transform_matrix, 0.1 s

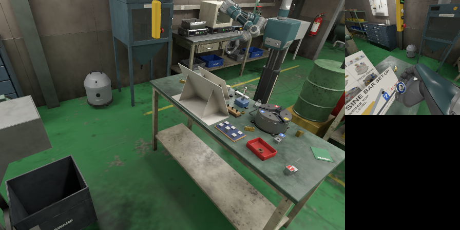R 494 -108 1138, 57 11 -81, 18 -98 0, 28, tips 15 24 124, 24 66 125, 6 67 125, -10 43 56, -22 42 51. Base. Camera 1838 814 1618, -54 -61 -58, -78 63 6
matrix: 0.801 0.183 0.570 0.494 0.147 -0.983 0.109 -0.108 0.581 -0.004 -0.814 1.138; gripper: 0.028; thumb: 0.015 0.024 0.124; index: 0.024 0.066 0.125; middle: 0.006 0.067 0.125; ring: -0.010 0.043 0.056; little: -0.022 0.042 0.051
base: 0.000 0.000 0.000

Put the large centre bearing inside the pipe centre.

matrix: 0.802 0.183 0.569 0.494 0.147 -0.983 0.110 -0.108 0.579 -0.005 -0.815 1.138; gripper: 0.012; thumb: 0.016 0.040 0.120; index: 0.023 0.059 0.124; middle: 0.006 0.059 0.122; little: -0.021 0.041 0.051
base: 0.018 0.061 -0.029
